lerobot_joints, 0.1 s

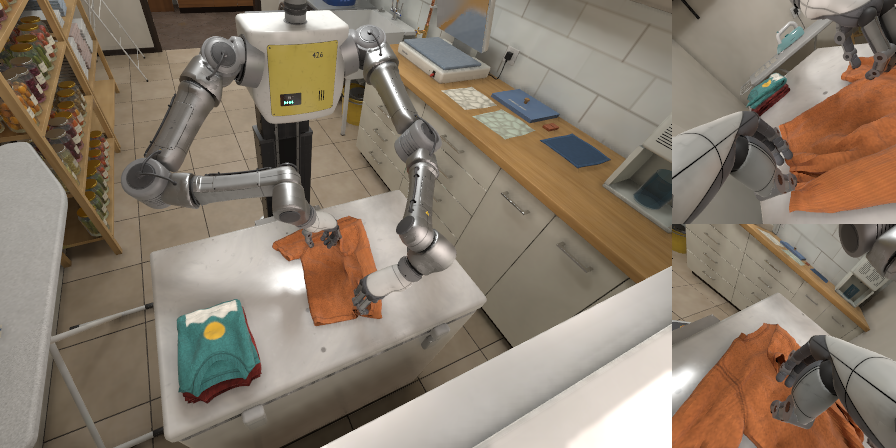R joints 45 49 -54 120 79 -67 -24, 514 -98 81, 0 -6 -100, -6 100 -6, 28, tips 15 29 134, 25 72 135, 7 73 135, -11 74 131. L joints 70 13 -52 45 97 -69 -64, 739 -45 71, -1 -7 -100, 10 99 -7, 21, tips 16 -32 134, 25 -69 135, 7 -69 135, -11 -71 131. Torso joints 785. Base. Camera 1050 -355 829, -58 33 -74, 41 91 9
{"right_j1.pos": 45.0, "right_j2.pos": 48.8, "right_j3.pos": -53.6, "right_j4.pos": 120.4, "right_j5.pos": 78.7, "right_j6.pos": -67.1, "right_j7.pos": -23.7, "right_grip.pos": 27, "right_thumb_x.pos": 15.0, "right_thumb_y.pos": 28.6, "right_thumb_z.pos": 133.7, "right_index_x.pos": 25.0, "right_index_y.pos": 71.7, "right_index_z.pos": 135.1, "right_middle_x.pos": 6.7, "right_middle_y.pos": 73.0, "right_middle_z.pos": 134.8, "right_ring_x.pos": -11.3, "right_ring_y.pos": 74.2, "right_ring_z.pos": 131.3, "left_j1.pos": 70.1, "left_j2.pos": 13.4, "left_j3.pos": -52.0, "left_j4.pos": 45.1, "left_j5.pos": 96.9, "left_j6.pos": -68.5, "left_j7.pos": -63.9, "left_grip.pos": 20, "left_thumb_x.pos": 15.5, "left_thumb_y.pos": -32.2, "left_thumb_z.pos": 134.3, "left_index_x.pos": 25.2, "left_index_y.pos": -69.0, "left_index_z.pos": 135.2, "left_middle_x.pos": 6.8, "left_middle_y.pos": -69.2, "left_middle_z.pos": 135.4, "left_ring_x.pos": -11.4, "left_ring_y.pos": -70.5, "left_ring_z.pos": 131.1, "t1.pos": 785.3, "forward.pos": 0.0, "left.pos": 0.0, "turn_left.pos": 0.0}

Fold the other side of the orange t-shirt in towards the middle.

{"right_j1.pos": 45.0, "right_j2.pos": 50.4, "right_j3.pos": -51.5, "right_j4.pos": 116.8, "right_j5.pos": 81.0, "right_j6.pos": -65.7, "right_j7.pos": -26.1, "right_grip.pos": 28, "right_thumb_x.pos": 14.8, "right_thumb_y.pos": 27.8, "right_thumb_z.pos": 134.4, "right_index_x.pos": 25.0, "right_index_y.pos": 72.8, "right_index_z.pos": 135.6, "right_middle_x.pos": 6.7, "right_middle_y.pos": 72.9, "right_middle_z.pos": 134.7, "right_ring_x.pos": -11.3, "right_ring_y.pos": 74.6, "right_ring_z.pos": 131.8, "left_j1.pos": 70.9, "left_j2.pos": 12.6, "left_j3.pos": -51.1, "left_j4.pos": 41.6, "left_j5.pos": 97.9, "left_j6.pos": -70.8, "left_j7.pos": -67.9, "left_grip.pos": 13, "left_thumb_x.pos": 16.5, "left_thumb_y.pos": -36.1, "left_thumb_z.pos": 134.3, "left_index_x.pos": 25.1, "left_index_y.pos": -65.0, "left_index_z.pos": 135.0, "left_middle_x.pos": 6.8, "left_middle_y.pos": -64.3, "left_middle_z.pos": 135.4, "left_ring_x.pos": -11.4, "left_ring_y.pos": -66.1, "left_ring_z.pos": 131.1, "t1.pos": 785.3, "forward.pos": 0.2, "left.pos": 0.0, "turn_left.pos": 0.0}
